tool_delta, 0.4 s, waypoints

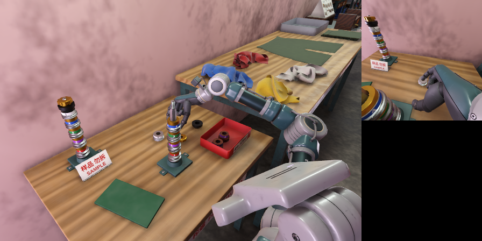R -28 486 711, -42 83 -38, -67 0 74, 39, tips 15 10 124, 15 84 125, 6 43 74, -10 40 64, -22 40 58. Camera 619, -1 56 83, 100 1 0

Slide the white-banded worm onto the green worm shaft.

R455589564478500530501t499499500i500500500m500500501r500500501l501499502
